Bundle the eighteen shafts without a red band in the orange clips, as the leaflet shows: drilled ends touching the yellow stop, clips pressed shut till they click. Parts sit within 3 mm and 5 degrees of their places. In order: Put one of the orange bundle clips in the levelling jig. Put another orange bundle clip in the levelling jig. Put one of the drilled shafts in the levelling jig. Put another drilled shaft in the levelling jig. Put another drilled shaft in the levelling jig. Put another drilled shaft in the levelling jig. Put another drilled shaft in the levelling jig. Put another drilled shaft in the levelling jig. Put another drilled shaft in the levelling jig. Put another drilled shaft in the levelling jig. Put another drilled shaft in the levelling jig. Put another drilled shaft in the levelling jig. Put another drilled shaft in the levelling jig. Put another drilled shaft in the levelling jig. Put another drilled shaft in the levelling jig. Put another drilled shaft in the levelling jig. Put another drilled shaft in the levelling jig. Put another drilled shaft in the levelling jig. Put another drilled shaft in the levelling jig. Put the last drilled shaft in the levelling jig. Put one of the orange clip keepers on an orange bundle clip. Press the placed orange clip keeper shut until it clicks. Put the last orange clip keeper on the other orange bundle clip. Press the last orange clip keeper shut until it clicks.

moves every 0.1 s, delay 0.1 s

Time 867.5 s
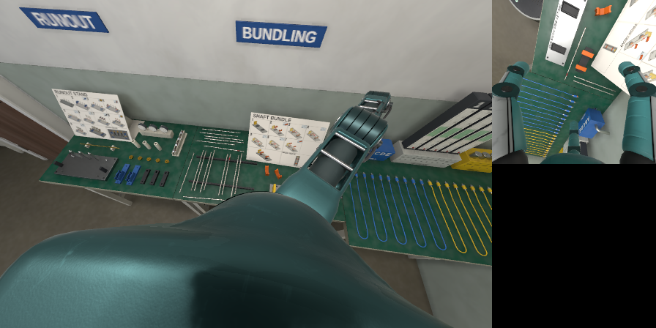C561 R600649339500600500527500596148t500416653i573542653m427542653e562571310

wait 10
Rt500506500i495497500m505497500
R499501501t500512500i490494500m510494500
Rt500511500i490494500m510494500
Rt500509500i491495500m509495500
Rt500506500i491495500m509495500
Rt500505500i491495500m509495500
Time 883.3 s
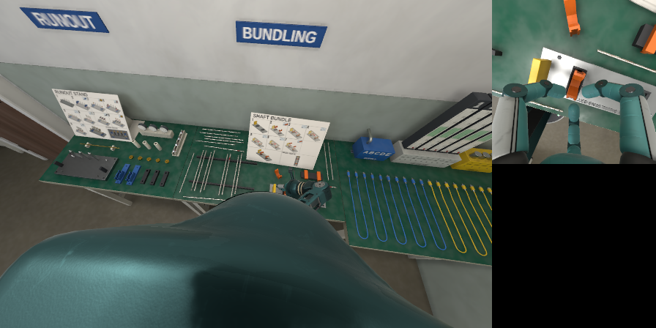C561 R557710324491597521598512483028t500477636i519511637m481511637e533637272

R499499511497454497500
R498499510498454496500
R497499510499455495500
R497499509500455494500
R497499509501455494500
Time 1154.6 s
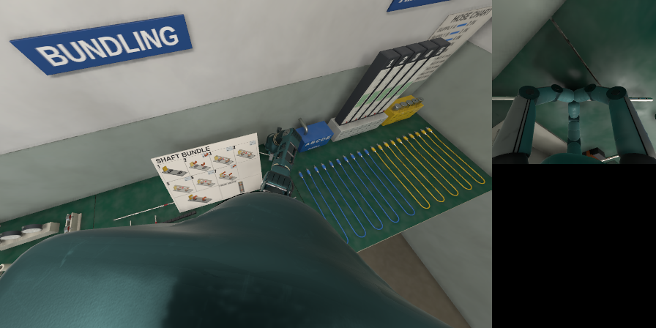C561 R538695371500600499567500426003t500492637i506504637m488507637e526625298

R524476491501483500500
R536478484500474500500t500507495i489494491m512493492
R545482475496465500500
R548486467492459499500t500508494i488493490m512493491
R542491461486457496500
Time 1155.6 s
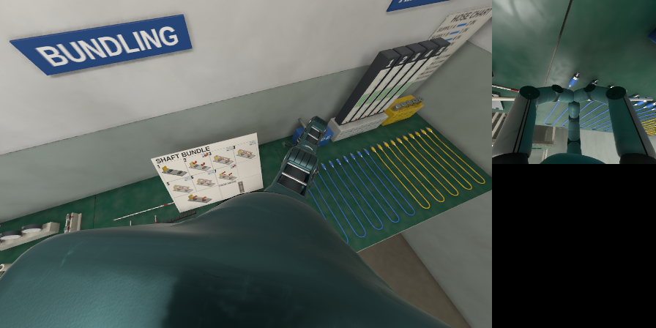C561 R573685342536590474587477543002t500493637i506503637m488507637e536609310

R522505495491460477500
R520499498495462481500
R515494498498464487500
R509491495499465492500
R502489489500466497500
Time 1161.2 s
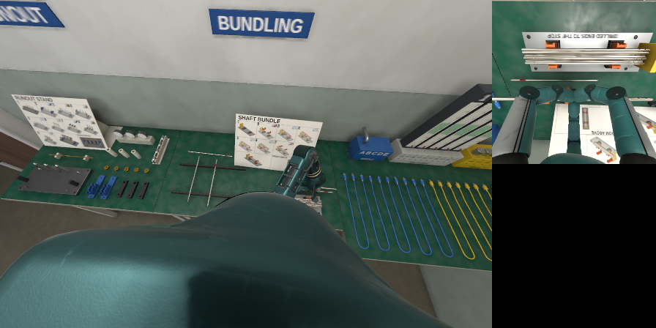C561 R568681318500600500418500558002t500493637i506503637m488507637e520639273

hold
hold
hold
hold
hold
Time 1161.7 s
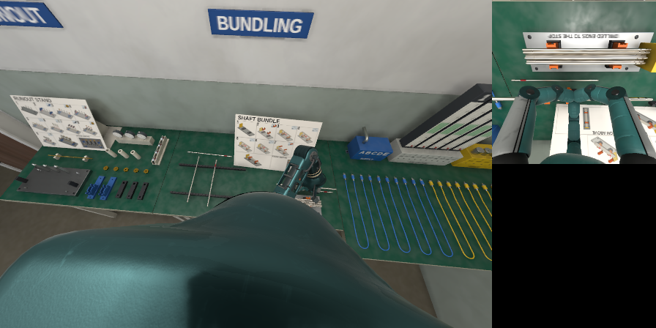C561 R568681317500600500418500558002t500493637i506503637m488507637e520639273

R499501499
R497503497
R492508491
R487514486
R484520484
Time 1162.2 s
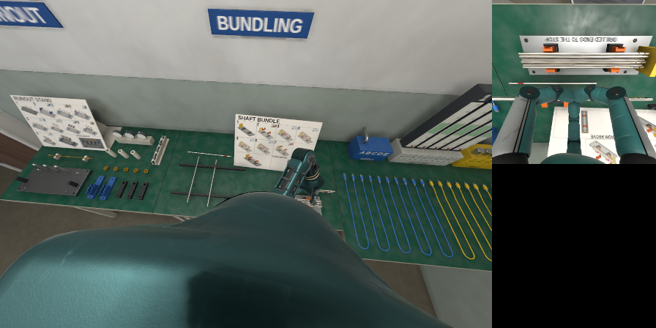C561 R565685314500600500418500558002t500493637i506503637m488507637e517641269

R484523484
R488523488
R493521492
R497517497
R499512499
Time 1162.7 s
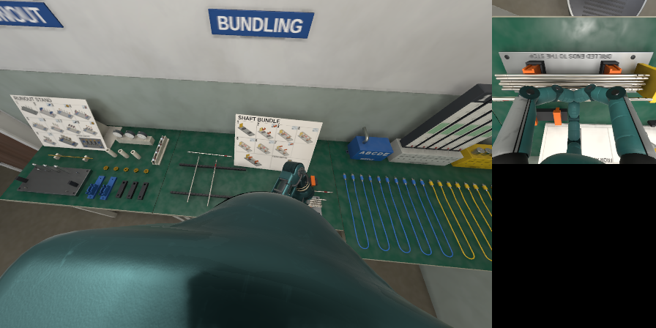C561 R560696308500600500418500558002t500493637i506503637m488507637e512643262

R500505500
hold
hold
hold
R499503500
R499506500
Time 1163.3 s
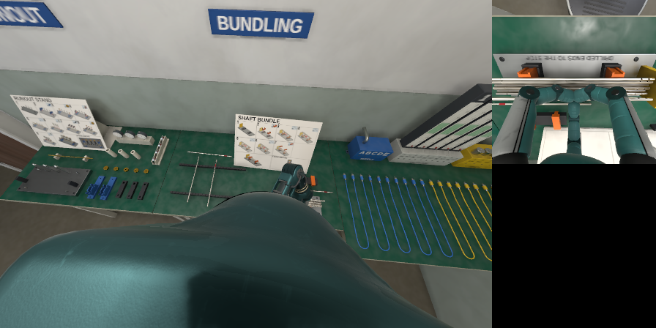C561 R560698308500600500418500558002t500493637i506503637m488507637e512643261

R498507500
R497507500
R496505500
R496503500
R496501500
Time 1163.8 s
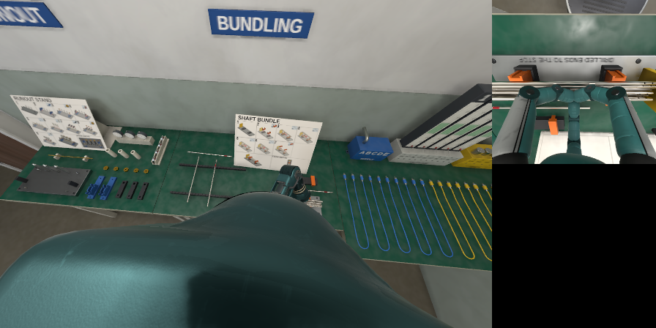C561 R558701308500600500418500558002t500493637i506503637m488507637e512644261

R496500500
hold
R498500500499500500500i491495493m510494494
Rt500506495i490494492m511494493
Rt500507495i489494491m512493492
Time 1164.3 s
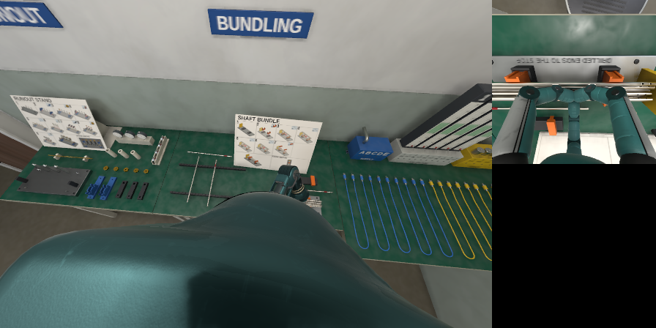C561 R557701308500600500418500558002t500493637i506503637m488507637e511644261

Rt500507494i489494490
R499499500t500501496i495497493m507496494
R499498500t500491500i507504498m497501498
R499496500t500484500i515509499m491505500
R499493501t500484502i517510500m489506501
R498489504502503502500
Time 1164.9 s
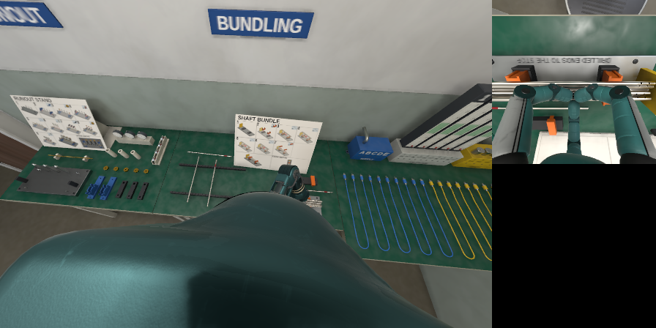C561 R557700308500600499418500558019t500482636i514508636m484509636e511644261

R496486508505506505500t500496500i505503501
R492487515509513511500m499501500
R485489523514519515500
R478493531518525517500
R472497536520529516500
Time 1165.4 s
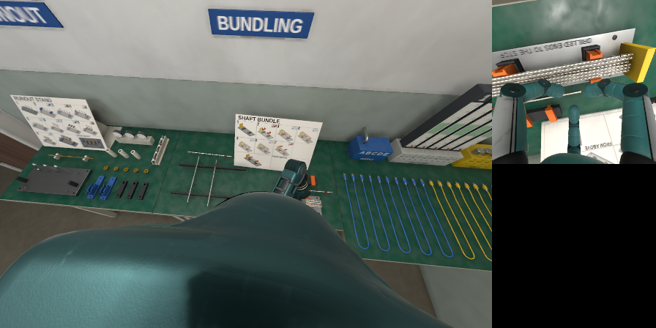C561 R551694317485597518435476573035t500475637i522513637m478513637e514643264

R466499537518530512500
R461499536515530508500
R457499534511530504500
R453499531507529502500
R450499525504528501500
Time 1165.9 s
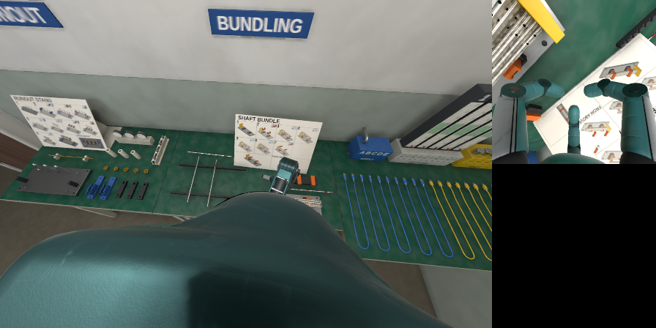C561 R532693337492585552486448584035t500475637i522513637m478513637e509644262

R448500519501528501500
R446501511500528501500
R445501505499527501500
R445501501497527502500
R446501499495527503500
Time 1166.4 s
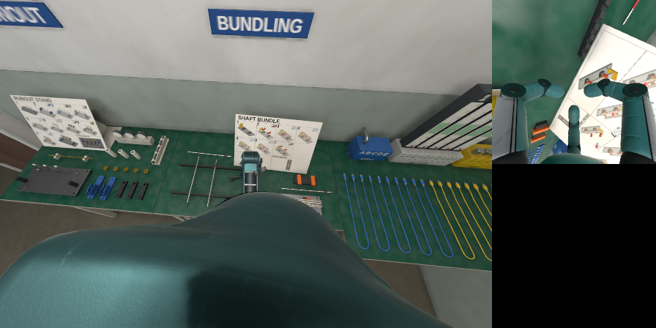C561 R504693345519585549530447579035t500475637i522513637m478513637e502643266

R446500499492527506500
R446500500490527509500
R444500501488528512500
R443500502488528514500
R442499503489529516500
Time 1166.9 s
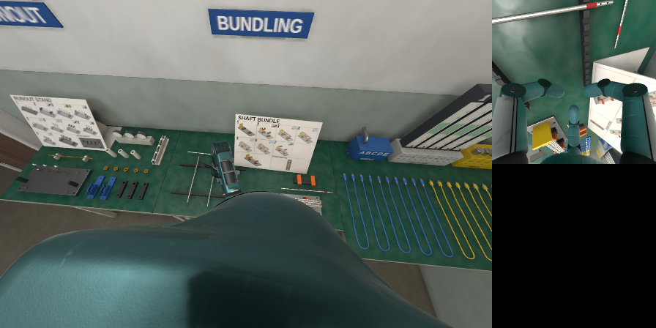C561 R475693344525594521573467560035t500475637i522513637m478513637e493637281

R440500502491530516500
R438505499494531515500
R438511495497530513500
R444517492499527510500
R453520491500523508500
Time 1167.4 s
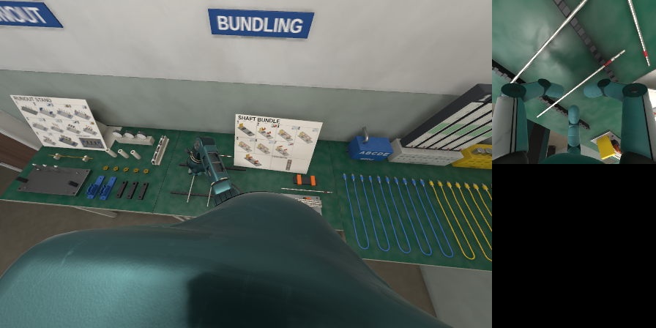C561 R443696343506600500599494513035t500475637i522513637m478513637e485633286

R468521492501516505500
R482521495501509503500
R492517498501505501500
R498511500
hold
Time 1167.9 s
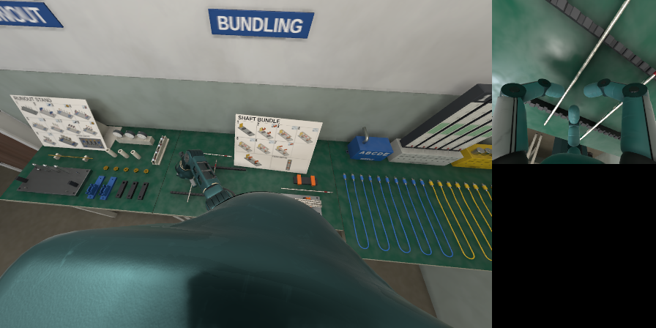C561 R430706340501600499600499491035t500475637i522513637m478513637e481633284

hold
hold
R499505500501500501500t500503500i497498500m502499500
R498509501t500506500i495497500m504497500
R498509501
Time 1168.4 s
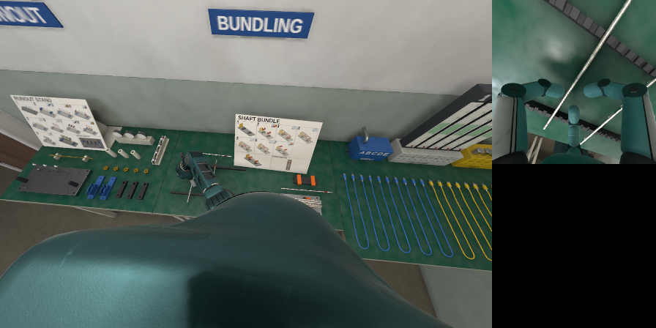C561 R430708340500600500600500491032t500476637i521512637m478512637e481633285

R499507501t500504500i495497500m504497500
R500505500t500503500i495497500m504497500
Rt500503500i495497500m504497500
R500500500t500504500i495497500m504497500
Rt500504500i495497500m505497500
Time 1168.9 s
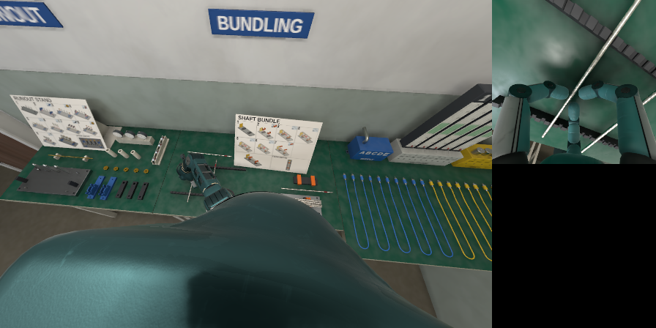C561 R429711341500600501600500491017t500483637i514508637m485509637e481632285

Rt500504500i495497500m505497500
Rt500504500i495497500m505497500
Rt500504500i495497500m505497500
Rt500499500i495497500m505497500
Ri495497499m505497500
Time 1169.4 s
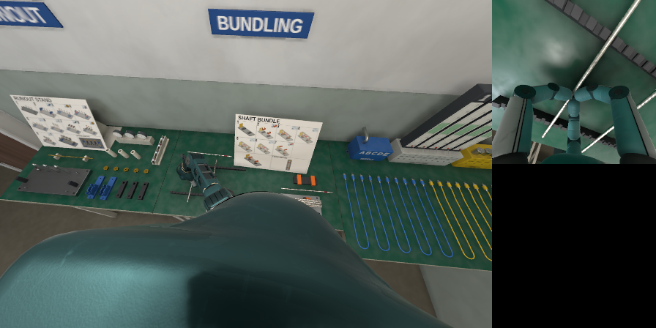C561 R429711341499600501600501491005t500487637i508505638m491505637e480632286

Rt500503498i497498497m502499498
Rt500506497i495497495m504498496
R500499500
R500497500
R500493500
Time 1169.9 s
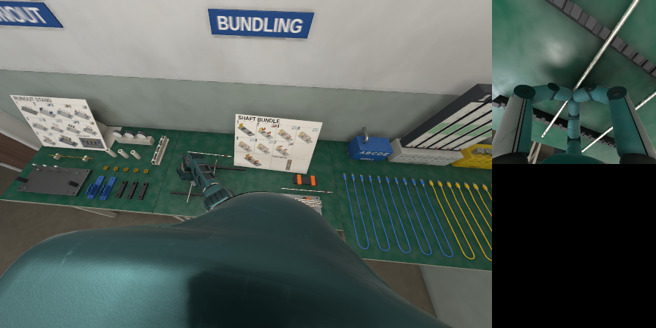C561 R430710340500600501600500491003t500487637i507504637m493504637e481633285

R501488500
R507481499500502500500
R517475499500505500500
R534471497500509500500
R551469495500514500500
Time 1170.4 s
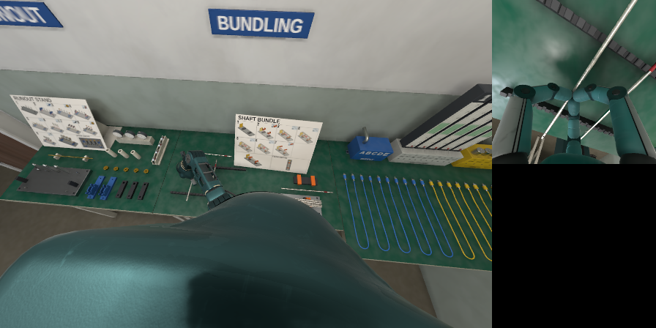C561 R435701340499600501599501486003t500487637i507504637m493504637e487637279

R565471491499518500500
R571475487499521500500
R573482485499522499500
R571488485500522499500
R568494485500522499500
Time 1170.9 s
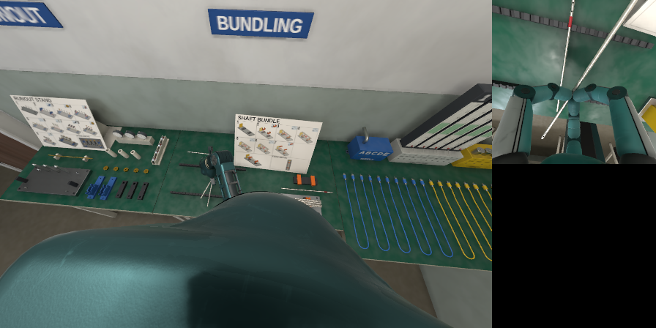C561 R470688334498600501588502452003t500487637i507504637m493504637e502644260

R565499485499522499500
R563501486499522499500
R561501486499522499500
R559501486499521498500
R558501486500520498500
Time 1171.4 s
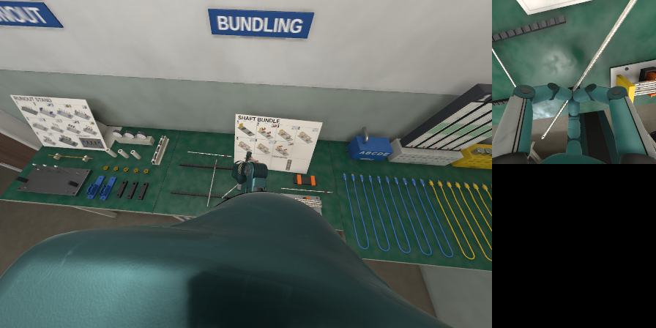C561 R504687326498600501561502421003t500487637i507504637m493504637e504645248

R557502485500521499500
R556501484499521499500
R554501483499521499500
R554501483500521499500
R553504481499521499500
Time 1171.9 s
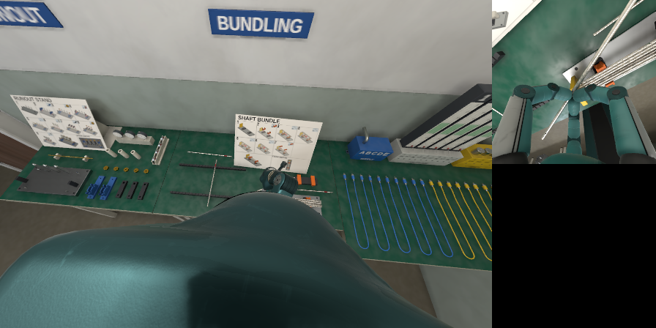C561 R534687317499600501527501404003t500487637i507504637m493504637e503645246

R551507480499520499500
R545511481499518498500
R538515482499515498500
R526518487500511499500
R515518492500506499500
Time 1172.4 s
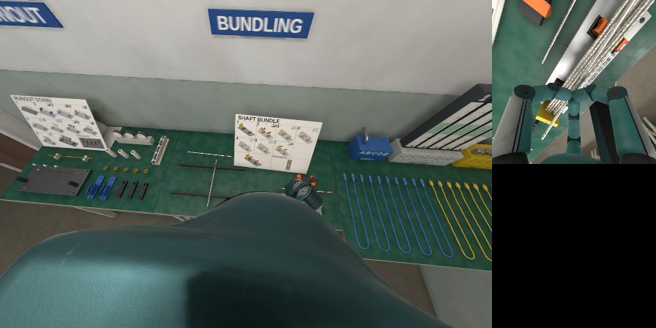C561 R557692306500600500495500400003t500487637i507504637m493504637e505645248

R506514497
R502509499500501499500
R500505500
hold
R500500500
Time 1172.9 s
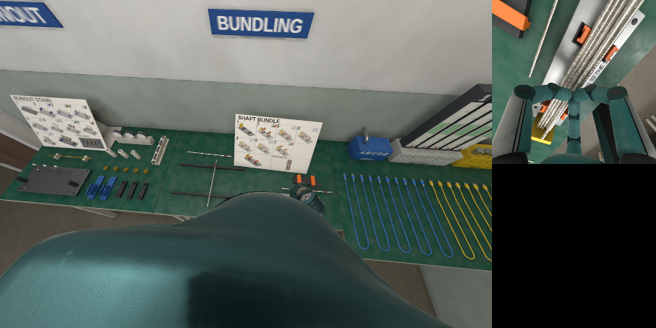C561 R559698305500600500491500400003t500487637i507504637m493504637e505645248

hold
R500500500
R500503500
R499506500499501501500
R497507500
R496506500500501500500
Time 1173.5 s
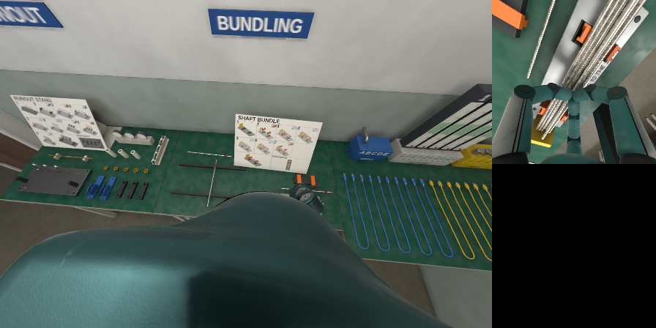C561 R559700305500600499490499401003t500487637i507504637m493504637e505645248

R496505500
R496503501
R496501501
R496500500
R496500500
